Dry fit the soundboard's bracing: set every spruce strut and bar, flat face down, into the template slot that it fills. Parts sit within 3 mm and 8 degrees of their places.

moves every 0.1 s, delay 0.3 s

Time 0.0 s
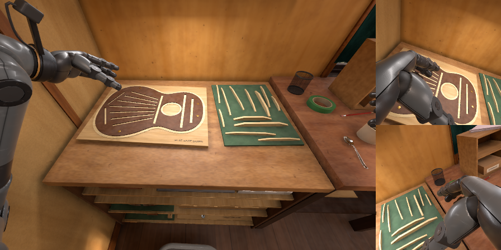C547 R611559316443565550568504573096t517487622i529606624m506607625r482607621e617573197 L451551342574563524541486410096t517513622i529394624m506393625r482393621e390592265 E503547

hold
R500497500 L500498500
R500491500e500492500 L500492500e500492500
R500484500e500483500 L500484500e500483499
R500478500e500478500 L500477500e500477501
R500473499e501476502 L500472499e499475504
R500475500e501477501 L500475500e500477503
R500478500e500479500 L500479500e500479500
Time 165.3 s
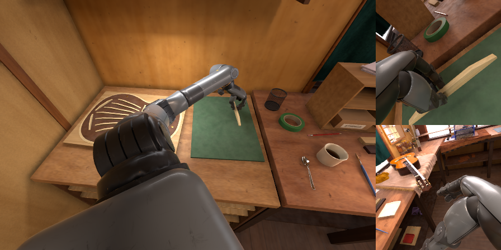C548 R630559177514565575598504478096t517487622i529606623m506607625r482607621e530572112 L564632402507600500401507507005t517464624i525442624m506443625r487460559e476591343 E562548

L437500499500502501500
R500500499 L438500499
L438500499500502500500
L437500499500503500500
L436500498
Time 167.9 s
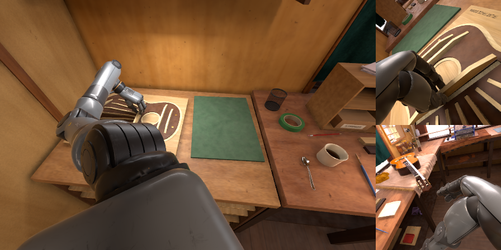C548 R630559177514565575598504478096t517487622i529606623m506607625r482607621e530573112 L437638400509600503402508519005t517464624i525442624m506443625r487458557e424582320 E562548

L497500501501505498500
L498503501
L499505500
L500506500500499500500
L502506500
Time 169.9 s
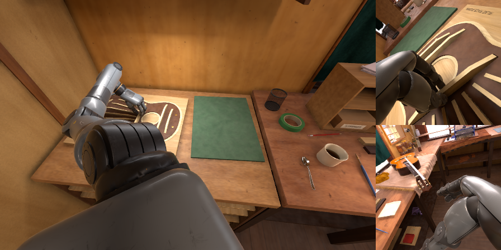C548 R630559177514565575598504478096t517487622i529606623m506607625r482607621e531573112 L437642400511599503403510522005t517464624i525442624m506443625r487458557e427583323 E562548

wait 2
Lt500493498i500503499m500503498
L501502500500500501500t499500500i500501500m500501500
Lt500501500i500499500m500499500
Lt500501500i500498500m500498500
Lt500501500i500497500m500497500
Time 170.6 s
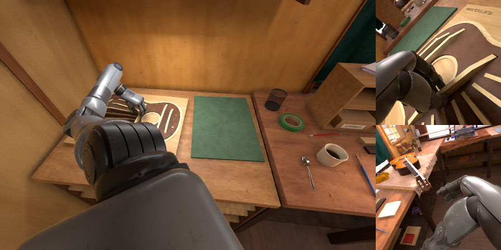C548 R630559177514565575598504478096t517487622i529606623m506607625r482607621e531573112 L438642400511599503403510522005t516464624i525442624m506443625r487458557e427583323 E562548

Lt500502500i500497500m500497500
Lt500505499i500495500m500494500r500501503
R500500501 L499500500t501506499i500497500r500501505
Lr500501505
L499500500m500499500r500501506
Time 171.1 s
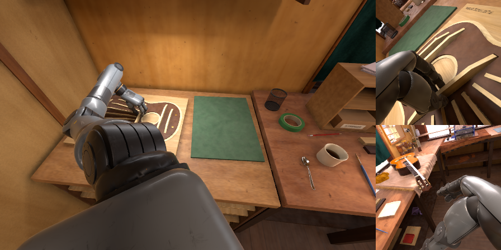C548 R630559177514565575598504478096t517487622i529606623m506607625r482607621e531573112 L438642400510599503403509522010t516467624i525439624m506441625r487458557e427583323 E562548

Lt500499500r500501505
hold
hold
L500494500t500504500i500495500m500496499
L501487500t500505500i501494500m500494499
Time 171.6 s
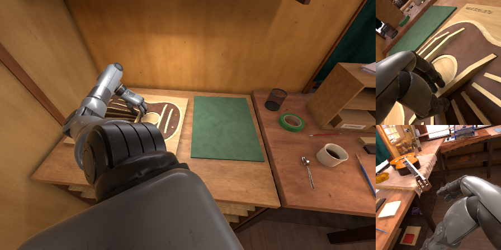C548 R630559177514565575598504478096t517487622i529606623m506607625r482607621e531573112 L437642400510599503403509522020t517472623i525436624m506436625r487460565e427583323 E562548

L504479500500500499500m500495500e492492496
L509474499500499498500
L522472498500497495500
L534473497500495492500
L545475497500495491500
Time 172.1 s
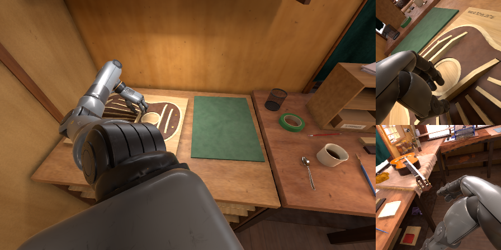C548 R630559177514565575598504478096t517487622i529606623m506607625r482607621e531573112 L438638400510599503403509522027t517475623i525431624m506431624r487460566e425581322 E562548

R500500500 L553477496500494489500
L557480495500494488500
L557483494501494488500e503516488
L557486494501494488500e505516489
L558487494500493488500e508518491
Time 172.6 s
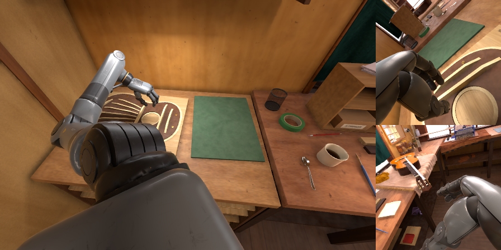C548 R630559177514565575598504478096t517487622i529606623m506607625r482607621e531573112 L458622398523597504404522515029t517476623i526430624m506430625r487460566e422585315 E562548

L559489494500493488500e510519492
L559491495501494488500e512519493
L559493494501494488500e514519494
L559493494501494488500e515519495
L560494494501494488500
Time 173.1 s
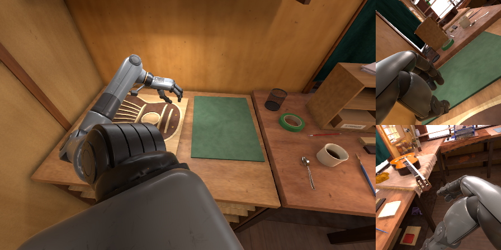C548 R630559177514565575598504478096t517487622i529606623m506607625r482607621e531573112 L489614394542590507409542503029t517476623i526430624m506430625r487460566e425594310 E562548

L560495494501494489500
L560497494501493489500
L560498494501493489500
L561498493501494488500
L560498493501494489500
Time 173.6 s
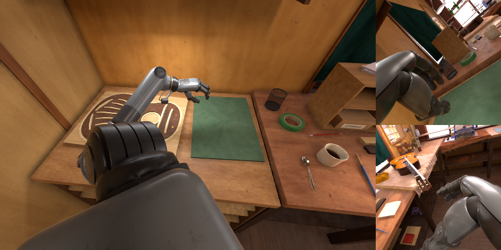C548 R630559177514565575598504478096t517487622i529606623m506607625r482607621e531573112 L519610391557581512419558495029t517476623i526430624m506430625r487460566e434603308 E562548

L559500493501494490500
L556501493501494490500
L548501495501495491500
L540501496501496493500
L531502496501497495500
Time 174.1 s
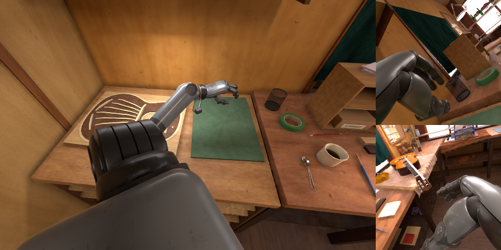C548 R630559177514565574598504478096t517487622i529606623m506607625r482607621e531573112 L554608387571567520434574485029t517476623i526430624m506430625r487460566e448613308 E562548

L522502497501498496500
L512501499
hold
L500500500500499500500
hold
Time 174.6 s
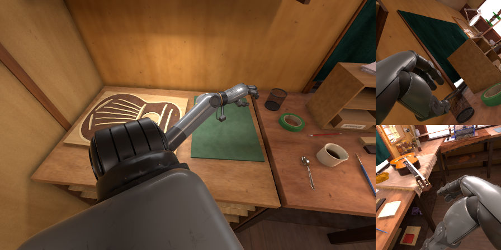C548 R630559177514565575598504478096t517487622i529606623m506607625r482607621e530573112 L574608385578558525445582482029t517476623i526430624m506430625r487460566e462618307 E562548

hold
hold
hold
L500500500
hold
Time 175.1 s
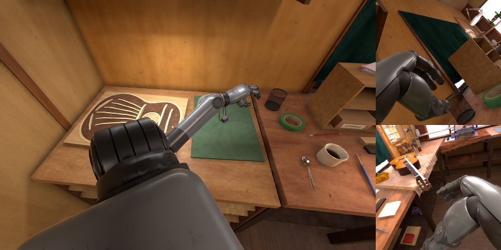C548 R630559177514565575598504478096t517487622i529606623m506607625r482607621e531573112 L575608385578557526446582482029t517476623i526430624m506430625r487460566e463619306 E562548

hold
hold
hold
hold
hold
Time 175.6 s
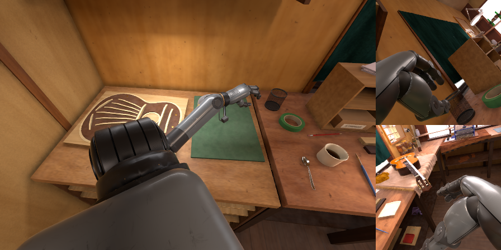C548 R630559177514565575598504478096t517487622i529606623m506607625r482607621e531573112 L575608385578557526446582482029t517476623i526430624m506430625r487460566e463619306 E562548

hold
hold
hold
hold
hold
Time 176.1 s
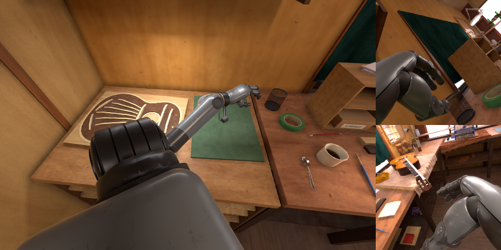C548 R630559177514565575598504478096t517487622i529606623m506607625r482607621e531573112 L575608385578557526446582482029t517476623i526430624m506430625r487460566e463619306 E562548

done
